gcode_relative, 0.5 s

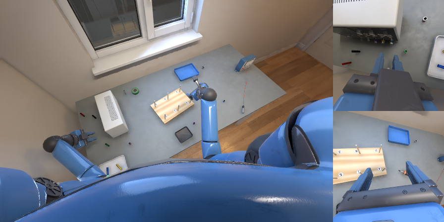R 567 -284 250, 69 -5 -72, 35 -85 39, 94. L 414 397 138, 37 -34 -86, -92 -23 -31, 27. Base. Camera 94 -11 931, 46 -8 -88, -18 -98 0

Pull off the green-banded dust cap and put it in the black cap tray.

T2 G91 G1 X-9.0 Y2.3 Z-9.2 A-2.7 B-0.6 C1.9 S27.3
